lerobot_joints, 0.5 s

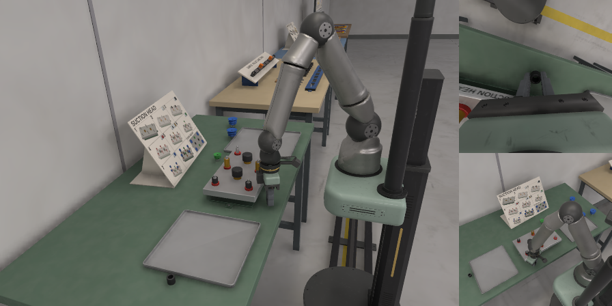R joints -30 25 10 135 -11 21 26, 315 224 17, 0 0 -100, -40 92 0, 21. Torso joints 523. Base. Camera 60 1218 700, 33 -84 -44, -94 -35 -5
{"j1.pos": -30.4, "j2.pos": 24.7, "j3.pos": 9.6, "j4.pos": 134.8, "j5.pos": -10.8, "j6.pos": 21.1, "j7.pos": 25.8, "grip.pos": 19, "t1.pos": 522.7, "forward.pos": 0.0, "left.pos": 0.0, "turn_left.pos": 0.0}

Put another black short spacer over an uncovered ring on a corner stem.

{"j1.pos": -28.8, "j2.pos": 21.3, "j3.pos": 11.1, "j4.pos": 134.8, "j5.pos": -9.3, "j6.pos": 24.6, "j7.pos": 24.2, "grip.pos": 0, "t1.pos": 522.8, "forward.pos": 0.0, "left.pos": 0.2, "turn_left.pos": 0.0}
